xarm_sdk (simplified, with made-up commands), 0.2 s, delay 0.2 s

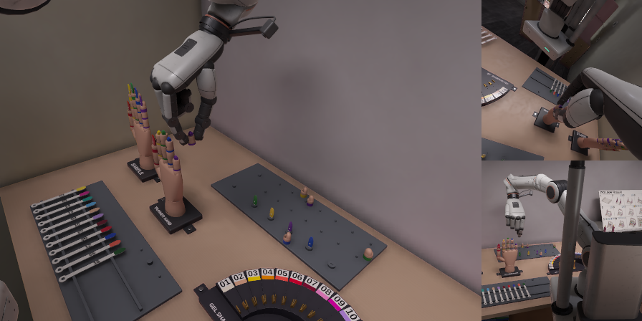R 510 350 246, 1 0 -100, -98 -20 -1, 1, tips 23 51 176, 23 82 178, 9 64 89, -14 61 79, -31 59 72. Base. Camera 372 -213 548, 34 77 -54, 92 -40 2
arm.set_servo_cartesian([510.3, 349.5, 246.1, -179.5, -0.2, -78.3])
arm.set_gripper_position(6)
arm.move_thumb(23.2, 50.6, 176.2)
arm.move_index(22.7, 81.9, 177.8)
arm.move_middle(9.4, 63.6, 88.7)
arm.move_ring(-14.3, 61.4, 79.4)
arm.move_little(-31.5, 59.4, 71.9)
base.move(0.0, 0.0, 0.0)

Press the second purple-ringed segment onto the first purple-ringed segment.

arm.set_servo_cartesian([479.1, 366.0, 243.3, -183.3, 0.0, -90.8])
arm.set_gripper_position(0)
arm.move_thumb(24.5, 64.2, 172.0)
arm.move_index(24.6, 69.5, 173.8)
arm.move_middle(9.3, 63.6, 88.5)
arm.move_ring(-14.5, 61.7, 79.2)
arm.move_little(-30.6, 59.3, 72.3)
base.move(0.0, -0.1, 0.0)
